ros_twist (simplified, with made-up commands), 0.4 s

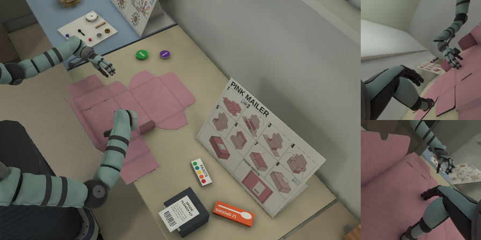R 509 -46 12, 2 3 -100, 23 97 4, 81, tips 13 -12 102, 18 89 104, 4 89 105. L 576 187 63, 29 -67 -68, -26 63 -73, 43, tips 13 -12 104, 18 -67 105, 4 -68 105. Base. Camera 289 -825 1207, 30 47 -83, 84 -54 0

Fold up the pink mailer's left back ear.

right_twist: {linear: {x: 0.000, y: -0.001, z: 0.000}, angular: {x: 0.00, y: 0.00, z: 0.00}}
right_gripper: {position: 0.073}
right_thumb: {thumb_x: -0.001, thumb_y: 0.008, thumb_z: 0.000}
right_index: {index_x: 0.000, index_y: 0.000, index_z: 0.000}
right_middle: {middle_x: 0.000, middle_y: 0.000, middle_z: 0.000}
left_twist: {linear: {x: 0.006, y: -0.003, z: -0.002}, angular: {x: 0.00, y: 0.00, z: 0.00}}
left_gripper: {position: 0.043}
left_thumb: {thumb_x: 0.000, thumb_y: 0.000, thumb_z: 0.000}
left_index: {index_x: 0.000, index_y: 0.000, index_z: 0.000}
left_middle: {middle_x: 0.000, middle_y: 0.000, middle_z: 0.000}
cmd_vel: {linear: {x: 0.000, y: 0.000}, angular: {z: 0.000}}
